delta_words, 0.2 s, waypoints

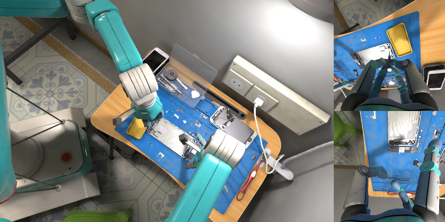R 142 704 105, 0 100 0, 99 0 16, 16, tips 0 -15 111, 93 0 111, 0 14 111, -95 0 110. L -18 685 244, 10 99 -3, -98 11 14, 3, tips 0 8 122, 8 0 123, 0 -8 123, -9 0 123. Base. Camera 785, 4 93 36, 100 -5 0

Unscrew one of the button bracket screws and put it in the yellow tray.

R right 0 open 1i503500496m500500500r499500499 L right 1 tipaway 1 cw 16 tipright 1 close 3t500490494i483502489m502516490r518502489 B500500500
